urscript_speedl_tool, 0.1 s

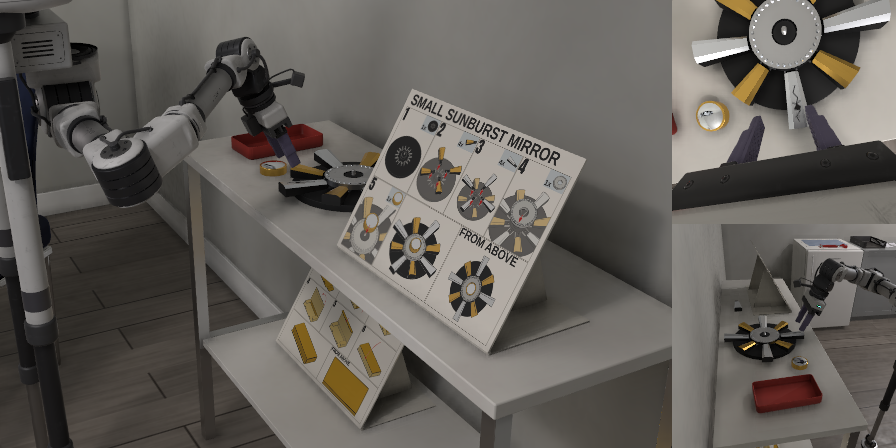R -98 613 1767, 37 91 18, 45 -1 -89, 55. Base. Camera 698, 0 39 92, 100 0 0

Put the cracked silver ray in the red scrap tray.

speedl(in_tool([-0.005, 0.042, 0.066, 0.01, 0.18, 0.10]), a=5)
rq_move(128)
set_base([0.000, 0.000, 0.00])
